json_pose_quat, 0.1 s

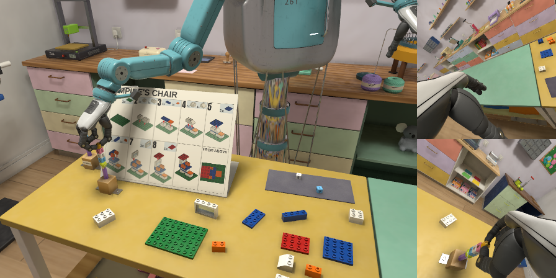R 234 -703 148, 0 1 -100, 51 -86 0, 2, tips 17 34 106, 18 58 108, 7 43 65. L 399 171 349, 0 0 -100, -100 0 0, 96, tips 15 12 123, 21 -106 124, 4 -106 125. Base. Camera 1033 -637 580, -83 27 -49, 32 95 -2
{"right": {"position": [0.234, -0.703, 0.148], "rotation": [0.003, -0.965, -0.264, -0.003], "gripper": 0.002, "thumb": [0.017, 0.034, 0.106], "index": [0.018, 0.058, 0.108], "middle": [0.007, 0.043, 0.065]}, "left": {"position": [0.399, 0.171, 0.349], "rotation": [0.000, -0.707, 0.707, 0.000], "gripper": 0.096, "thumb": [0.015, 0.012, 0.123], "index": [0.021, -0.106, 0.124], "middle": [0.004, -0.106, 0.125]}, "base": [0.000, 0.000, 0.000]}

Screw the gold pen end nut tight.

{"right": {"position": [0.234, -0.702, 0.148], "rotation": [0.001, -1.000, -0.016, -0.001], "gripper": 0.000, "thumb": [0.018, 0.040, 0.104], "index": [0.019, 0.051, 0.105], "middle": [0.007, 0.043, 0.064]}, "left": {"position": [0.400, 0.171, 0.349]}}
